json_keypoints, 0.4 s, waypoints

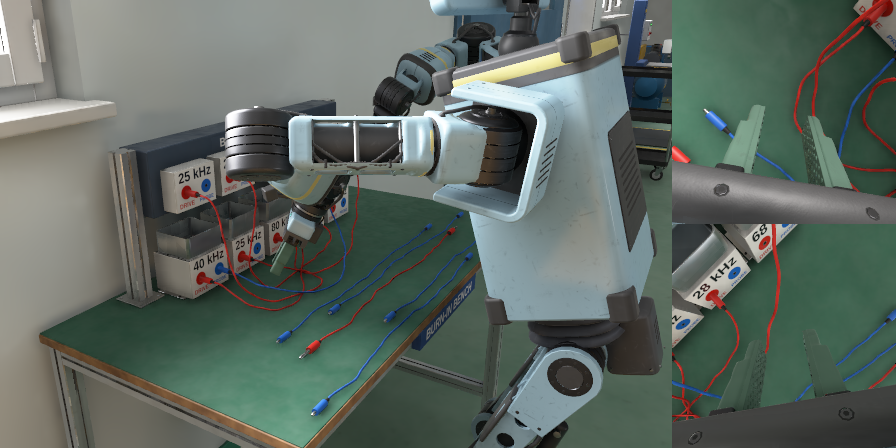R 474 -215 228, 40 -26 -88, -53 -85 1, 34. L 440 245 125, 40 26 -88, 53 -85 -1, 34. Base. Camera -240 1129 624, 49 -80 -35, -85 -52 0
{"right": {"points": [426.1, -183.2, 333.1, 488.5, -192.1, 227.5, 460.2, -237.7, 228.3]}, "left": {"points": [392.2, 213.7, 230.9, 454.3, 222.0, 125.0, 425.6, 267.7, 125.5]}, "base": [0.0, 0.0, 0.000]}

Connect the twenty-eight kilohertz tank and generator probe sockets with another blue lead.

{"right": {"points": [408.1, -245.2, 266.2, 461.4, -281.7, 161.6, 416.0, -310.4, 162.2]}, "left": {"points": [388.0, 218.3, 218.1, 440.6, 253.8, 112.7, 394.9, 282.5, 113.4]}, "base": [0.1, 0.0, 0.000]}
